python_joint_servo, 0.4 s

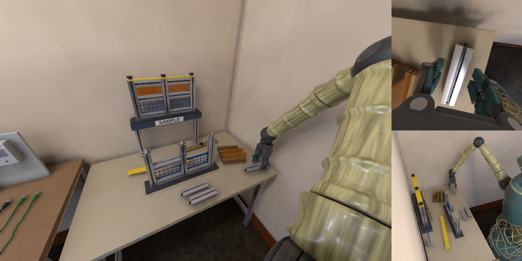R joints 164 48 -39 108 137 35 -91, 461 -738 53, 0 0 -100, -96 29 0, 64. Torso joints 555. Base. Head -31 30. Camera 128 -48 678, 74 -44 -50, -51 -86 0
arm.servo_j([2.863, 0.832, -0.674, 1.879, 2.389, 0.606, -1.588])
arm.gripper.move(0.064)
torso.move(0.555)
base.move(0.000, 0.000, 0.000)
head.move(-0.540, 0.523)

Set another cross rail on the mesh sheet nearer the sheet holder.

arm.servo_j([2.810, 0.860, -0.658, 1.868, 2.380, 0.566, -1.588])
